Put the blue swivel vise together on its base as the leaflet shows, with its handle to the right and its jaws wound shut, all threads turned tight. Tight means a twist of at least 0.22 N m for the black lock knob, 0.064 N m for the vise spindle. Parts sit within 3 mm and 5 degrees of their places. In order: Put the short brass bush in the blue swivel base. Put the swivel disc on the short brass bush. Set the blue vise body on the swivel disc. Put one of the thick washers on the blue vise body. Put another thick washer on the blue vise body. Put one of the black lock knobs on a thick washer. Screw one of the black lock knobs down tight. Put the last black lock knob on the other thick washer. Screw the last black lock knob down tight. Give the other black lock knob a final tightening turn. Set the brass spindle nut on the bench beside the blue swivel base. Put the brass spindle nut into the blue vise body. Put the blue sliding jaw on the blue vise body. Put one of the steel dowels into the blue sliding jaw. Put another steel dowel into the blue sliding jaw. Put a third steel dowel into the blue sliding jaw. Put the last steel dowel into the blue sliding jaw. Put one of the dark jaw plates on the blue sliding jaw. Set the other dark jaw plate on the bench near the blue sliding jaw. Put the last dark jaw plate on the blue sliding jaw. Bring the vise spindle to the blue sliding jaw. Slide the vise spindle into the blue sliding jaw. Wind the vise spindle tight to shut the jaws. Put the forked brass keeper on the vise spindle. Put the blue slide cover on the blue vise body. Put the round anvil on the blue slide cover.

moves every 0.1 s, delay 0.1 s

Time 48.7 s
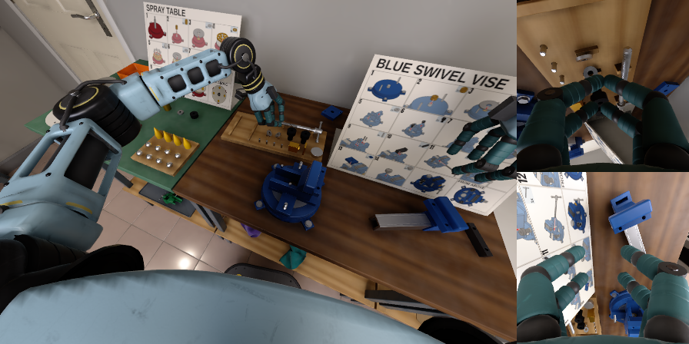C556 R605567301500600500461500408039t519473631i519527631m481526631r481474631e629536232 L516593363548588504541474588000t518508628i519494627m481487628r481505627e430553313

L499504499
L499510498
L499514498
L498513499499501499500
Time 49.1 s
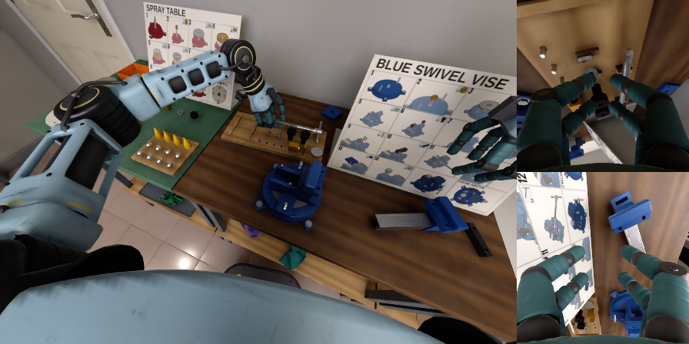C556 R605567301500600500461500408039t519473631i519527631m481526631r481474631e629536232 L517595363548588504541474588015t518516631i519484631m481484631r481515631e430553313

L498510499
L499507499
L499504499
L498502500
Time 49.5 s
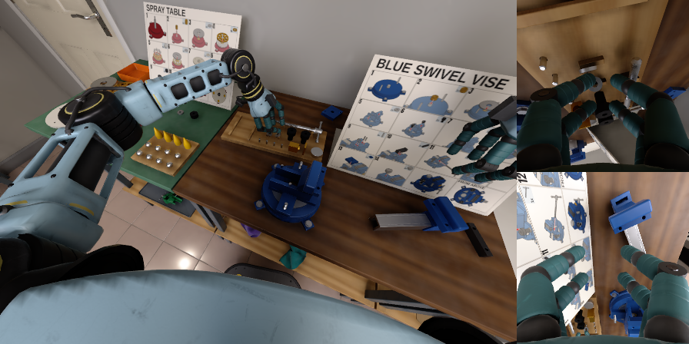C556 R605567301500600500461500408039t519473631i519527631m481526631r481474631e629536232 L516599362549587503541474587015t518516631i519484631m481484631r481516631e429556313

L497500500
L497499500
L497499500
L497499500
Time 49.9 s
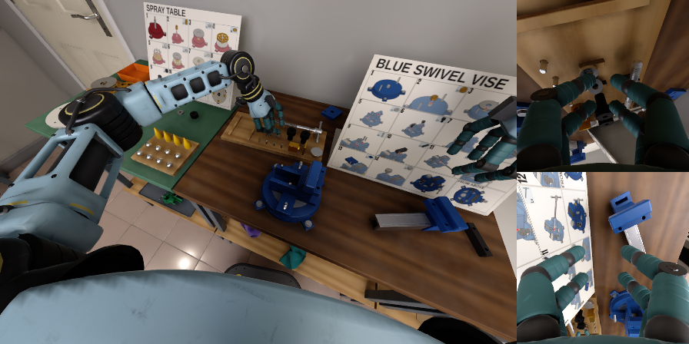C556 R605567301500600500461500408039t519473631i519527631m481526631r481474631e629536232 L516600363548587503541474587015t518516631i519485631m481484631r481516631e429556313

L496499500
L496499500
L496499500
L497500500
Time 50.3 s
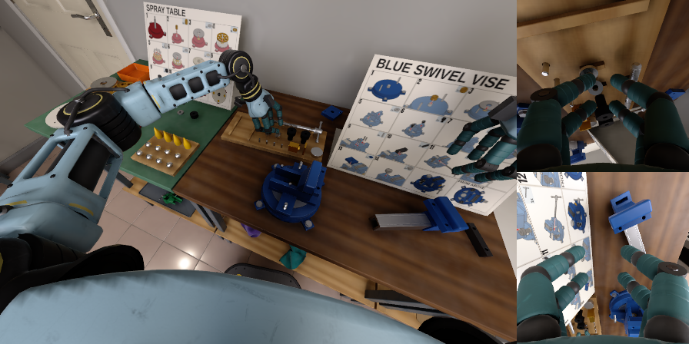C556 R605567301500600500461500408039t519473631i519527631m481526631r481474631e629536232 L515600363549587503541474587015t518516631i519484631m481484631r481516631e429556313

hold
hold
hold
hold
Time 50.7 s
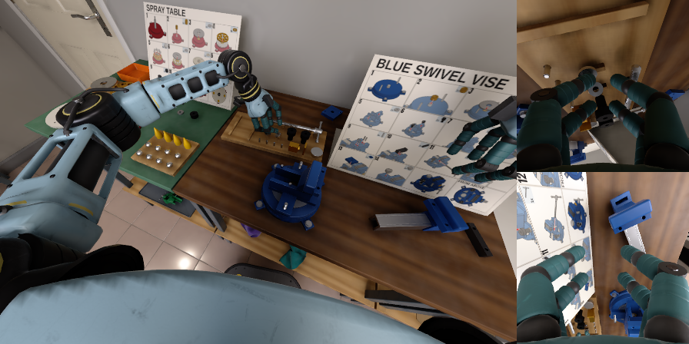C556 R605567301500600500461500408039t519473631i519527631m481526631r481474631e629536232 L514600363549587503541474587015t518516631i519484631m481484631r481516631e428556313

L499498499
L498497499
L499495499
L499494499
